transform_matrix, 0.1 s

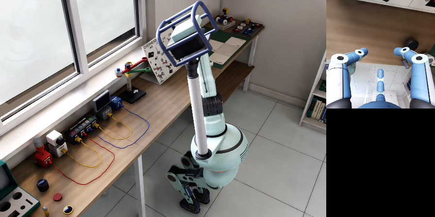R 343 -421 156, -2 -1 -100, -39 -92 2, 69, tips 0 -42 147, 37 21 147, -37 21 147. Base. Camera -587 1294 1309, 43 -64 -63, -83 -55 0
matrix: 0.920 -0.392 -0.017 0.343 -0.393 -0.920 -0.012 -0.421 -0.011 0.018 -1.000 0.156; gripper: 0.069; thumb: 0.000 -0.042 0.147; index: 0.037 0.021 0.147; middle: -0.037 0.021 0.147
base: 0.000 0.000 0.000

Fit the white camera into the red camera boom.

matrix: 0.920 -0.392 -0.018 0.343 -0.392 -0.920 -0.011 -0.422 -0.012 0.017 -1.000 0.156; gripper: 0.068
base: 0.007 -0.029 -0.001
